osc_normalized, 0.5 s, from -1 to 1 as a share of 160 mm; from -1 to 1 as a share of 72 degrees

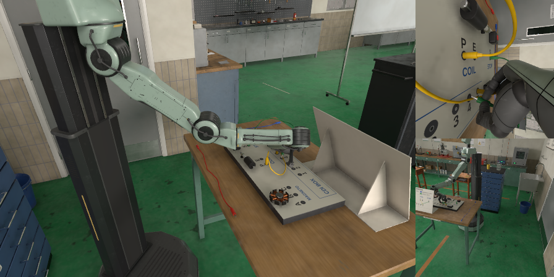R 610 409 61, 19 68 -70, -96 28 0, 0, tips 22 42 129, 25 65 131, 8 54 75, -14 52 67. Base. Camera 758 -650 700, -40 78 -48, 90 43 -5

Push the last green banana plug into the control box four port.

[0.010, 0.025, -0.067, 0.000, 0.000, 0.000, 1.00, -0.002, 0.008, -0.005, 0.000, 0.000, 0.000, 0.000, 0.000, 0.000, 0.000, 0.000, 0.000, 0.000, 0.000, 0.000]
